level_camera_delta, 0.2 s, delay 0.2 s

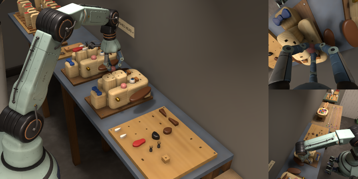R -95 813 1291, 4 100 -6, 42 4 90, 21, tips 0 -21 146, 11 6 146, -19 11 146. Base. Camera 957, 1 59 80, 100 -2 0

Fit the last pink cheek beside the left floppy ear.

R498522500499500499485t500512495i486493492m515490493 B500500500
